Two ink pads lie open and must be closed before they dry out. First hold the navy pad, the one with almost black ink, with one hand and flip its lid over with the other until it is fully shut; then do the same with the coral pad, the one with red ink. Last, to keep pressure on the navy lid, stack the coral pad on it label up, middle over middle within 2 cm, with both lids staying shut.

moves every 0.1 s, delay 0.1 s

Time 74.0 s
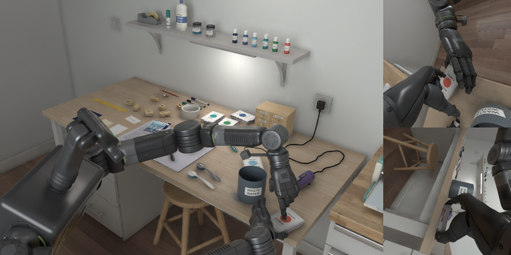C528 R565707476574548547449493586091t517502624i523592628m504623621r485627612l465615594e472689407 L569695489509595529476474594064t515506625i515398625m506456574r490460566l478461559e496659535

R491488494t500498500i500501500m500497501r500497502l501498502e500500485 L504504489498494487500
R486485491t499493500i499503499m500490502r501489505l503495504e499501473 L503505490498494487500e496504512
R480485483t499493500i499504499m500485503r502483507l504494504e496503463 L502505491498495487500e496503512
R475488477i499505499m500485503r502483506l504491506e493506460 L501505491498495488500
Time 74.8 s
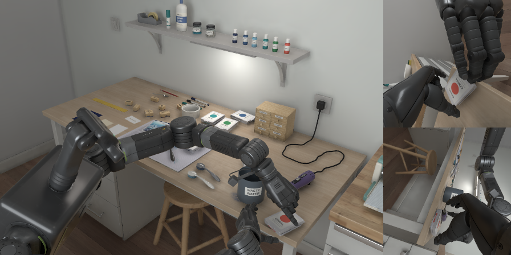C528 R552700464574548547449494586092t515494624i521599626m504603626r487604621l471604603e467693382 L573699482538588528454491589063t515506625i515399625m506456574r490460566l478461559e492662547

R485497483i500501500 L497503498498497492500
R489498488500499500500l500499501 L497503499499498495500
R494498494l500499501
hold
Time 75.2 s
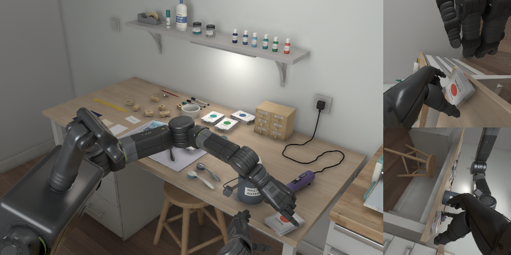C528 R545699456573548548448493585092t516494624i521600626m504601625r487601622l472601604e463695372 L573701482547584528450500586063t515506625i515399625m506456574r490460566l478461559e491664551

hold
hold
Rl500501500
R500499499 L500499500
hold
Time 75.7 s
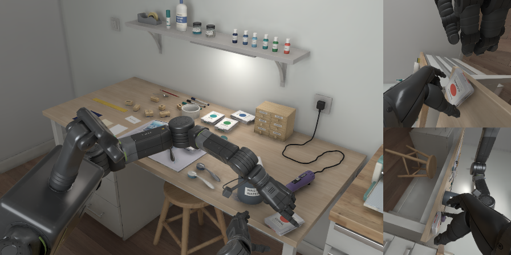C528 R545699456573548549448493585092t516494624i521600626m504601625r487601622l472599605e463695373 L573701482547584528449500586063t515506625i515399625m506456574r490460566l478461559e491664551

hold
hold
L499503498
L499508498500502500500
L499512498
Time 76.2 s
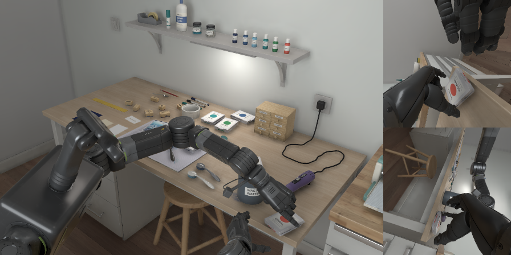C528 R546699456573548549448493585092t516494624i521600626m504601625r487601622l472599605e463695373 L573702482547584528450500586063t515506625i515399625m506456574r490460566l478461559e491664551

L499511499
L498508499
L498504500
L499501500
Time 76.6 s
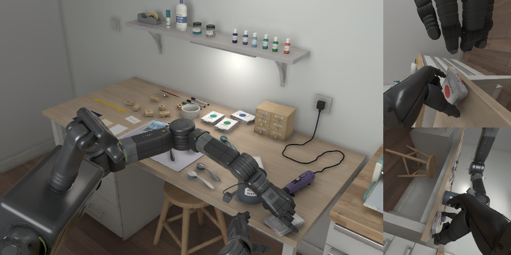C528 R546699456573548549448493585092t516494624i521600626m504601625r487601622l472599605e463695373 L573707481548584527451500587063t515506625i515399625m506456574r490460566l478461559e491667551

hold
hold
hold
Lt500496500i499508501
Lt500491500i499513501
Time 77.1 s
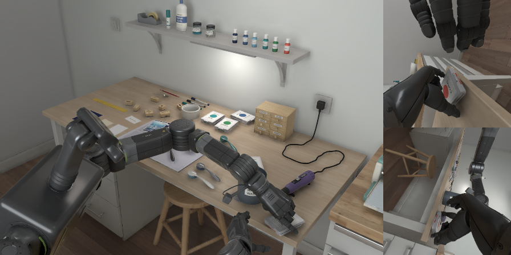C528 R546699456573548549448493585092t516494624i521600626m504601625r487601622l472599605e463695373 L573707481548584527451500587063t515506625i515399625m506456574r490460566l478461559e491667551

Lt500490499i500512500
Lt500491499i500505500
Lt500499500i501500500
Lt500493501i501509501m500500498r500500498l500500499
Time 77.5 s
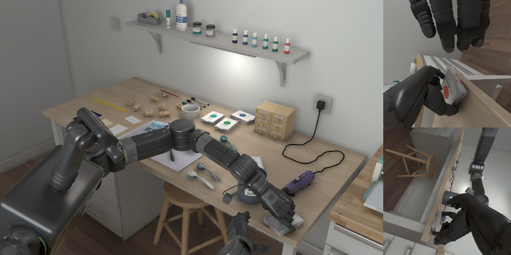C528 R546699456573548549448493585092t516494624i521600626m504601625r487601622l472599605e463695373 L573708481548584527451500587049t515497624i515409626m506456574r490460566l478461559e491667551

Lt500485501i501518500m500500497r500500497l501500497
Lt501481500i501520499m500500497r500500497
Lt501479500i501520499m500500497r500500497l501499497
Lm500500497r500500497
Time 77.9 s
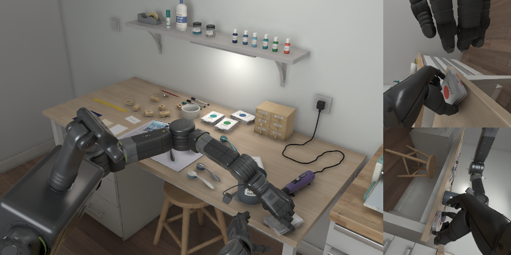C528 R546699456573548549448493585092t516494624i521600626m504601625r487601622l472599605e463695373 L573707481548584527451500587048t515497625i515412626m506456571r490460563l479461556e491667551

Lm500500497r500500497l500499498
Lt502479499m500500497r500500497l500500498
hold
R499495500e500504507 L499495499500500499500m500500497r500499498l500499498
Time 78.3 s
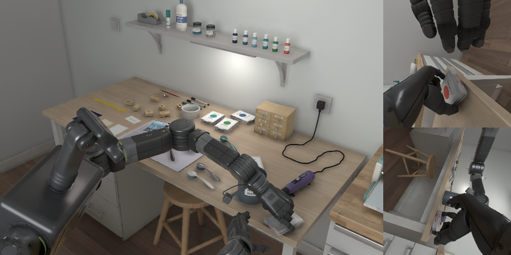C528 R546699456573548549448493585092t516494624i521600626m504601625r487601622l472599605e463695373 L573707481548584527451500587048t515497625i515412626m506456567r490460559l479460554e491667551

R498486500500500499500e497504515 L498486499e499503497
R497476500e493495522 L497475500500500498500m500500497r500499498l500499498e496501494
R497470500500500499500e491484525 L497469501e493495491
R497468500500500499500e491478525 L498467500500500499500e493490488
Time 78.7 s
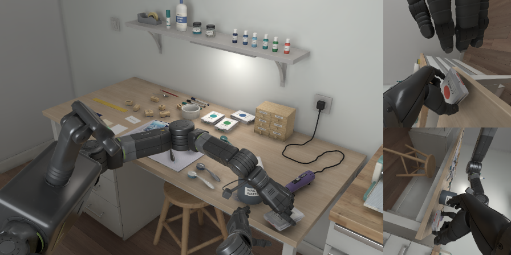C528 R545692456573547549448494585092t516494624i521600626m504601625r487601622l472599605e462695377 L573700482549583527451501587047t516496625i515412626m506456564r491459557l478459551e490667551

R498474499e492476523 L499473499m500499499r499498499l500499500e494489487
R500476499e492473520 L500476499e493487488
R500479499e492472519 L499478499e493485488
R499478500e492471519 L499478499e493485488
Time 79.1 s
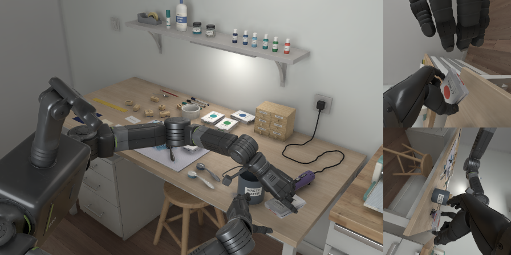C528 R545681456574547549447494585092t516494624i521600626m504601625r487601622l472599605e458685386 L573689482549583527451501587048t516496625i515412626m506455563r490457556l478458551e486661547

R499480499e493471518 L499479499e493485488
R499481499e493471517 L499481499e493486487
R500482499e493470518 L499483499e493486486
R500485499500501501500e494470519 L499485499500500501500e492488485
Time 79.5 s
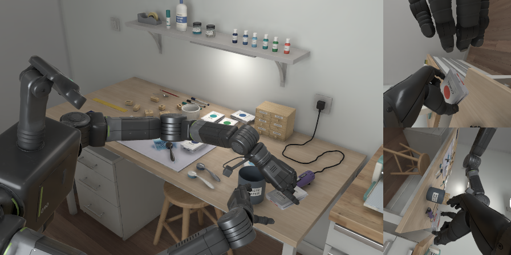C528 R545673456574547549447494585092t516494624i521600626m504601625r487601622l472599605e454673393 L573680482549583527451501587048t516496625i515412626m506455563r490457556l478458551e483655543

R499490499e494471519 L500490499e492490483
R499498500500500501500e496482516 L500498499e495499486
Re500493509 L499502499e498505491
hold
